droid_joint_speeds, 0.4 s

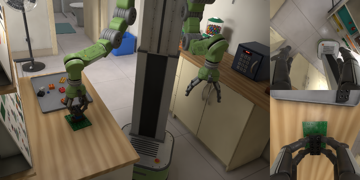R joints 12 -3 47 48 143 112 -9, 508 -293 74, 0 0 -100, -77 64 0, 25, tips 19 -20 146, 18 21 146, -18 21 146, -18 -20 146. L joints 19 -41 68 89 65 -154 136, 354 292 205, 0 0 -100, 0 -100 0, 126, tips 18 74 147, 18 -74 147, -18 -74 147, -18 74 147. Torso joints 833. Base. Camera 1341 169 781, -83 -18 -53, -25 96 7

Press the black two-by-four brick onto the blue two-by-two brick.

[0.00, 0.02, -0.04, -0.01, 0.02, -0.04, 0.02, 0.92, 0.000, 0.000, 0.000, 0.000, 0.000, 0.000, 0.000, 0.000, 0.000, 0.000, 0.000, 0.000, 0.00, 0.00, 0.00, 0.00, 0.00, 0.00, 0.00, 0.00, 0.000, 0.000, 0.000, 0.000, 0.000, 0.000, 0.000, 0.000, 0.000, 0.000, 0.000, 0.000, 0.000, 0.000, 0.000, 0.000]
